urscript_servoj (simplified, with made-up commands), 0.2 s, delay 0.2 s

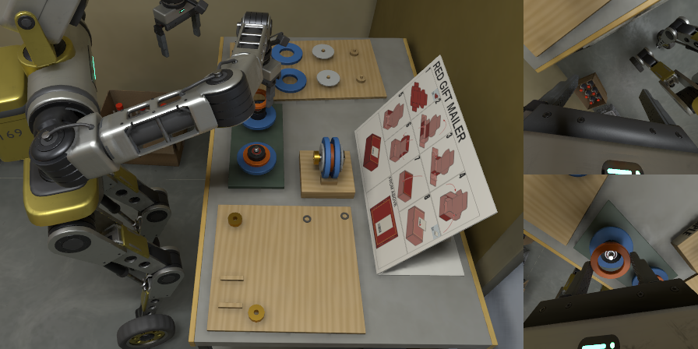R joints 103 5 -107 75 -73 79 29, 471 26 110, 0 0 -100, 61 -79 0, 67. L joints 114 72 -108 132 -81 89 1, 321 264 141, 0 0 -100, -84 -54 0, 110. Torso joints 416. Base. Camera 234 -788 909, 17 57 -80, 96 -29 0
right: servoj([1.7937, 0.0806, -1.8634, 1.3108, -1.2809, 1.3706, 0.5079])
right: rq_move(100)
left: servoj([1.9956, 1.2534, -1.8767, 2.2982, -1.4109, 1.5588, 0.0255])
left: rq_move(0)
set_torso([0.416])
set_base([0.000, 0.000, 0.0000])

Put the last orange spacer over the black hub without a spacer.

right: servoj([1.7614, 0.0800, -1.8837, 1.3149, -1.3055, 1.3381, 0.5137])
right: rq_move(118)
